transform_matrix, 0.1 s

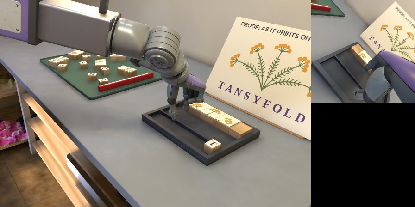R 574 -372 68, 0 0 -100, 97 25 0, 22, tips 15 19 122, 15 77 123, 7 36 87, -9 31 78, -18 32 70. Base. Camera 99 -868 443, 55 70 -46, 79 -61 2
matrix: -0.249 0.969 0.003 0.574 0.969 0.249 0.003 -0.372 0.003 0.003 -1.000 0.068; gripper: 0.022; thumb: 0.015 0.019 0.122; index: 0.015 0.077 0.123; middle: 0.007 0.036 0.087; ring: -0.009 0.031 0.078; little: -0.018 0.032 0.070
base: 0.000 0.000 0.000

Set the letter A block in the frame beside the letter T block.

matrix: -0.383 0.924 -0.003 0.574 0.924 0.383 0.016 -0.305 0.016 0.004 -1.000 0.069; index: 0.015 0.076 0.123; middle: 0.007 0.036 0.086; ring: -0.009 0.031 0.077
